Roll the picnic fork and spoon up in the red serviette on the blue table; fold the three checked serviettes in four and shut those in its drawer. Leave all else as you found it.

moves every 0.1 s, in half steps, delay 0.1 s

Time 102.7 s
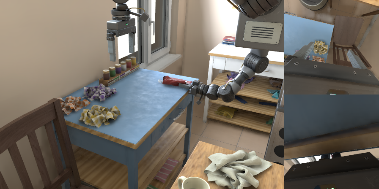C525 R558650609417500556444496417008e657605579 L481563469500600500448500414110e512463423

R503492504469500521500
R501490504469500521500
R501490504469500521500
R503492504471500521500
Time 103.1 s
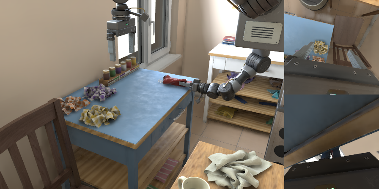C525 R559648611417501556447468422008e660605579 L481562469500600500448500414110e512463423

R503492504471500521500
R503490504471500523500
R503490504469502523500
R503494504469500521500
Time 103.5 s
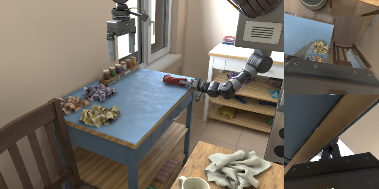C525 R559647611417500556453447430008e662605578 L481562469500600500448500414110e512463423

R503498504471500521500
R503500504471500521500
R501500504469500521500
R501498504469500523500
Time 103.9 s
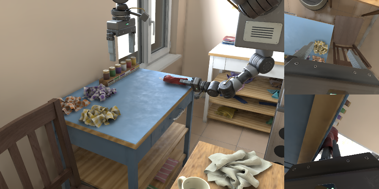C525 R559646612417500556462426445008e664605577 L481562469500600500448500414110e512463423

R503498504471500523500
R503500504471500521500
R503500504471500521500
R503498504469500521500
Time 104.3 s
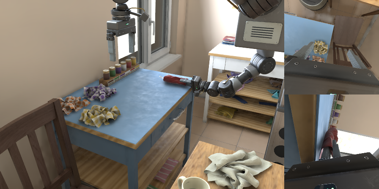C525 R560646613417500556476410464008e665605575 L481562469500600500448500414110e512463423

R503498506469500521500
R503498506469500521500
R503500504471500521500
R503500504471500521500
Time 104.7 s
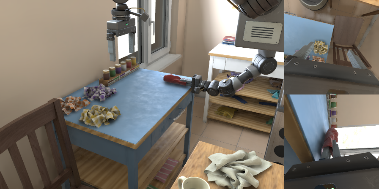C525 R560646614417500556492401489008e666605574 L481562469500600500448500414110e512463423

R503500504471500521500
R503498504469500523500
R503498504469500523500
R503500504471500521500
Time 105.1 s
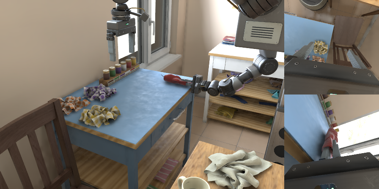C525 R561646615417500556508401512008e667605572 L481562469500600500448500414110e512463423

R503500504471500521500
R501500504469500521500
R503498504469500521500
R503498504469500521500
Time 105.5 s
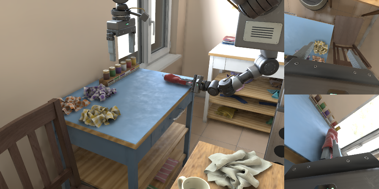C525 R561646616417500556523409534008e668605570 L481562469500600500448500414110e512463423

R503500504471500521500
R503500504471500521500
R503500504471500521500
R503498504469500521500
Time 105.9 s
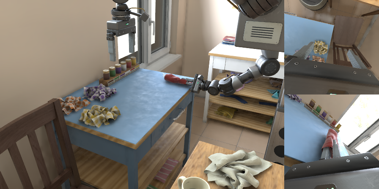C525 R562646617417500556536424553008e668605568 L481562469500600500448500414110e512463423

R503500504469500523500
R503500504469500523500
R501500504471500521500
R501500504471500519500
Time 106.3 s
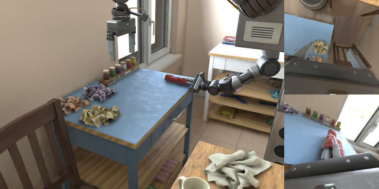C525 R562646617417500556547445569008e668605566 L481562469500600500448500414110e512463423

R501500504469498521500
R503500504469498521500
R503500504469500521500
R503500504469500521500
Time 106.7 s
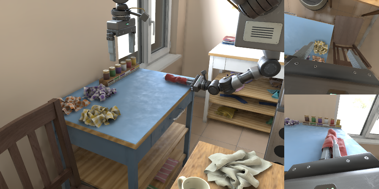C525 R562646618417500556554469579008e668605564 L481562469500600500448500414110e512463423

R503500504469498521500
R503500504469498519500
R503500504469500519500
R503500504469500521500
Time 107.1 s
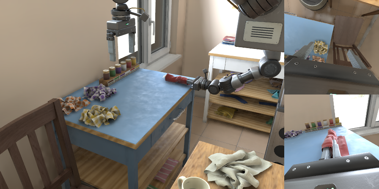C525 R563646619417500556556497583008e668605562 L481562469500600500448500414110e512463423

R501500504469500521500
R501500504471500521500
R503500504471500521500
R503500504469500521500
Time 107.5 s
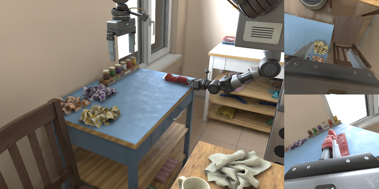C525 R563646620417500556555521581008e667605560 L481562469500600500448500414110e512463423

R503500504469500521500
R503500504469500521500
R501498504471498521500
R501498504471498521500
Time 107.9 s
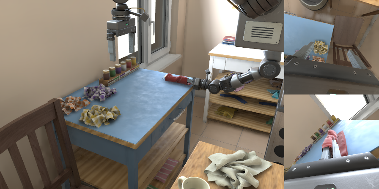C525 R564646621418500557549551571008e667605558 L481562469500600500448500414110e512463423

R501498504469500521500
R503500504469500521500
R503500504473500520500
R503498504484500513500
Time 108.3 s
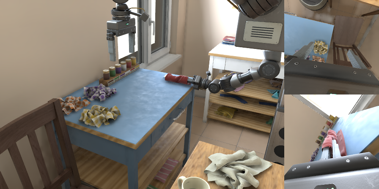C525 R564646622417500556539572557008e666605556 L481562469500600500448500414110e512463423

R500498502495500505500
hold
hold
hold
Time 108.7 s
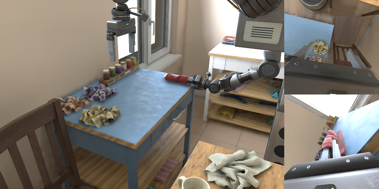C525 R564646622417500556536576553008e666605556 L481562469500600500448500414110e512463423

R500500502487500510500
R503500504472500518500
R503500504469500521500
R503500506469500521500
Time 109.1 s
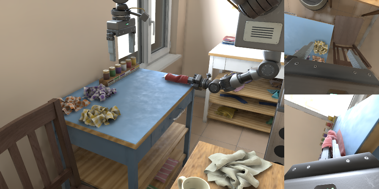C525 R564646623417500556529585543008e665605555 L481562469500600500448500414110e512463423

R503500506469500521500
R505500505469500521500e500500502
R503500504471500521500
R503502506471500521500
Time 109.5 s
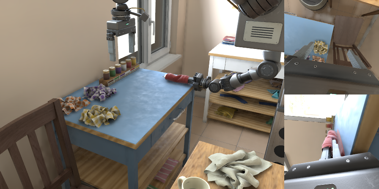C525 R565646624417500556515596522008e664605554 L481562469500600500448500414110e512463423

R503502506469500521500
R503500504469500521500
R503500506469500523500
R503500506471500521500
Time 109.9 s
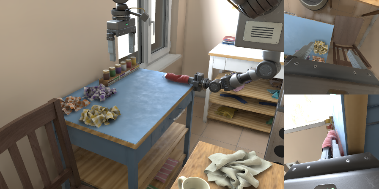C525 R565647625417500556500600499008e663605554 L481562469500600500448500414110e512463423

R503500506471500521500
R503500506471500521500
R503500506469500521500
R503500506469500523500
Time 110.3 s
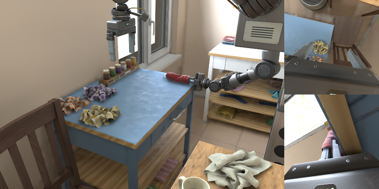C525 R566647626417500556484596477008e661605553 L481562469500600500448500414110e512463423

R503500504471500523500
R503500506471500521500
R503500506469500521500
R503500504471500521500
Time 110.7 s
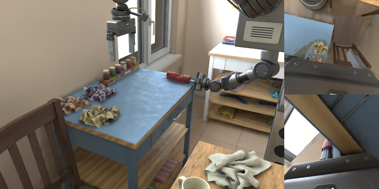C525 R567647627417500556470584456008e660605552 L481562469500600500448500414110e512463423

R503500504482500513500
hold
hold
hold
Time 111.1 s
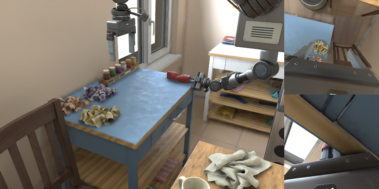C525 R567647628417500556464576446008e658605552 L481562469500600500448500414110e512463423

hold
R499500496513500492500
R497500494526498484500
R497498494529498481500
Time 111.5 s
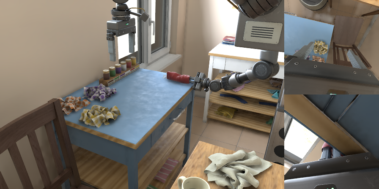C525 R567647628417500556466579449008e659605552 L481562469500600500448500414110e512463423

R497498494528500482500
R497500494528500484500
R495500495528500484500
R495498495528500482500
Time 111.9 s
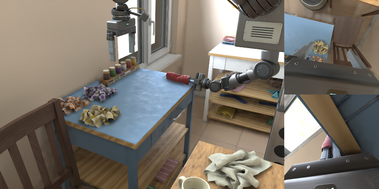C525 R566647626417500556480593470008e660605553 L481562469500600500448500414110e512463423

R495498495528500482500
R497500494529500481500
R497500494529500481500
R495498495528500482500
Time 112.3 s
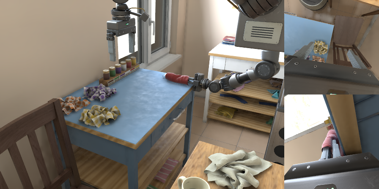C525 R565647625417500556493599491008e661605553 L481562469500600500448500414110e512463423

R495498495528500482500
R497500494528500482500
R497500494528500482500
R495498495528500482500
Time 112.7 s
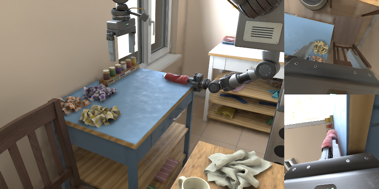C525 R564647624417500556508599511008e662605554 L481562469500600500448500414110e512463423

R497498494526500484500
R499500496517500489500
R500500498
hold
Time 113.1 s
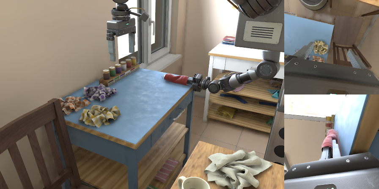C525 R564647623417500556518595526008e663605555 L481562469500600500448500414110e512463423

hold
hold
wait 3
R498500498513500494500
R495500495524502486500
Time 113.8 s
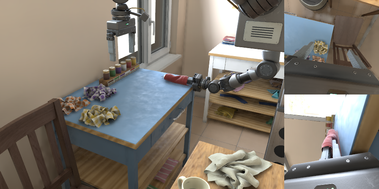C525 R564647623417500556518595527008e663605555 L481562469500600500448500414110e512463423

R495500495528502482500
R495502495528500482500
R495502495529500481500
R495500495529500479500
